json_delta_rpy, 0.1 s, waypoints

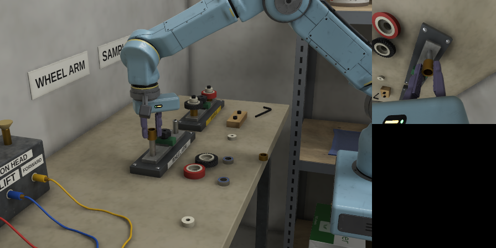R 616 242 945, 0 0 -100, 80 60 0, 21. Camera 190 1119 1337, 33 -87 -36, -94 -34 -3

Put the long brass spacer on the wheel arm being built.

{"arm": {"position": {"x": 0.0, "y": 0.0, "z": -2.0}, "rotation": {"roll": 0.0, "pitch": -0.1, "yaw": -0.2}, "grip": 0.00}}
